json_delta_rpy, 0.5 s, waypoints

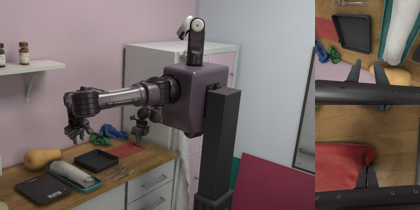R 536 -195 895, 10 7 -99, 0 -100 -7, 2. L 498 280 1065, 37 -37 -85, 8 93 -37, 29. Base. Camera -760 1256 1708, 60 -75 -27, -77 -64 6

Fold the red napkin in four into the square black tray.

{"right": {"position": {"x": 0.4, "y": 7.4, "z": 18.7}, "rotation": {"roll": -2.1, "pitch": -0.5, "yaw": 0.0}}, "left": {"position": {"x": 0.2, "y": -0.5, "z": 0.0}, "rotation": {"roll": 0.1, "pitch": -0.3, "yaw": -0.5}}, "base": {"forward": 0.0, "left": -0.2, "turn_left": 0.0}}
